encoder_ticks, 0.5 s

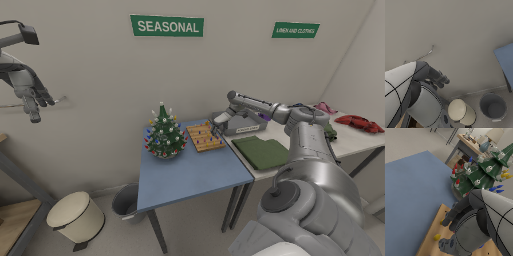R joints 33 86 -32 77 125 -76 -74, 549 -591 106, 1 1 -100, 38 93 2, 23, tips 15 31 134, 25 70 136, 7 70 135, -11 44 71. L joints 104 51 -58 87 -102 96 -123, 628 72 443, 0 0 -100, -100 0 0, 104, tips 9 10 133, 25 -112 135, 6 -113 135, -11 -113 131. Torso joints 672. Base. Head -37 33. Camera 126 -57 590, 67 -51 -55, -61 -80 0
2424,3024,1681,2928,3473,1183,1205,23,15,31,134,25,70,136,7,70,135,-11,44,71,3237,2628,1383,3033,890,3136,645,104,9,10,133,25,-112,135,6,-113,135,-11,-113,131,672,0,0,2048,1623,2423

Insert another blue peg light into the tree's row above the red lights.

2446,2969,1679,2803,3436,1114,1117,23,15,31,134,25,70,136,7,70,135,-11,44,71,3237,2629,1383,3033,891,3137,645,104,9,10,133,25,-112,135,6,-113,135,-11,-113,131,672,0,0,2048,1624,2423
